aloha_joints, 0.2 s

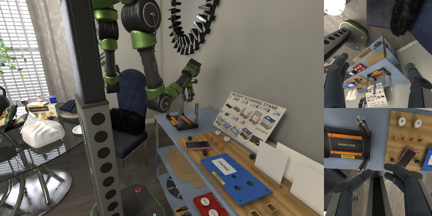R joints -12 7 115 35 -105 121, 481 -80 259, 3 -7 -100, -9 -99 7, 25, tips 0 -21 145, 12 22 146, -12 21 146. L joints 81 8 123 45 -109 159, 241 562 323, 16 -29 -94, 88 48 0, 126, tips 0 75 145, 12 -74 147, -12 -74 147. Torso joints 761. Base. Camera -252 -845 582, 53 78 -34, 82 -57 -2
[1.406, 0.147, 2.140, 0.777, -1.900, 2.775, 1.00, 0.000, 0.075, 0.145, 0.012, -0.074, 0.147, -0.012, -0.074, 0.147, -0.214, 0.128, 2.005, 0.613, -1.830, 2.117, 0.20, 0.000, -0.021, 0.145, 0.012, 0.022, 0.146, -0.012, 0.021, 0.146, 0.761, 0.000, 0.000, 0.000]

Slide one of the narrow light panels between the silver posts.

[1.405, 0.148, 2.138, 0.776, -1.899, 2.774, 1.00, 0.000, 0.075, 0.145, 0.012, -0.074, 0.147, -0.012, -0.074, 0.147, -0.050, 0.088, 2.058, 0.560, -1.794, 2.150, 0.12, 0.000, -0.013, 0.143, 0.012, 0.016, 0.145, -0.012, 0.015, 0.145, 0.761, 0.000, 0.000, 0.000]
